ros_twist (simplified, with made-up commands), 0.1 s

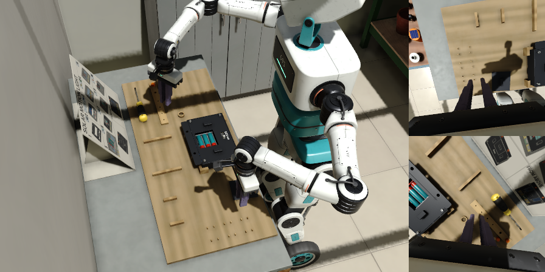R 540 -156 967, 4 -1 -100, 70 -71 4, 16. L 368 353 984, 0 0 -100, 7 -100 0, 23. Base. Camera 665 1165 2312, -13 -63 -76, -98 20 0

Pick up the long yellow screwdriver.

right_twist: {linear: {x: 0.151, y: -0.152, z: 0.002}, angular: {x: 0.04, y: -0.10, z: 1.26}}
right_gripper: {position: 0.018}
left_twist: {linear: {x: 0.000, y: 0.000, z: 0.000}, angular: {x: 0.00, y: 0.00, z: 0.00}}
left_gripper: {position: 0.023}
cmd_vel: {linear: {x: 0.000, y: 0.000}, angular: {z: 0.00}}
